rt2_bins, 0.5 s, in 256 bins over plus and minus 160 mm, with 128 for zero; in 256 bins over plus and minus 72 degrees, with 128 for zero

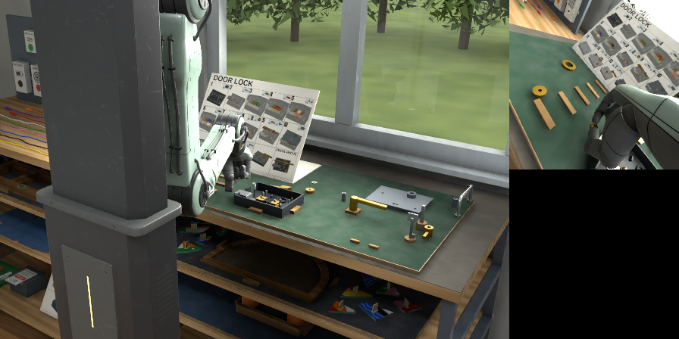R 515 177 32, 0 0 -100, 92 39 0, 2, tips 23 40 128, 25 69 131, 8 54 77, -13 50 69. Base. Camera -800 -758 735, 78 51 -37, 55 -83 1

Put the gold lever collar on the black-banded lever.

0 127 68 161 130 125 128 255 128 128 128 128 128 128 128 128 128 128 129 127 128 128 128
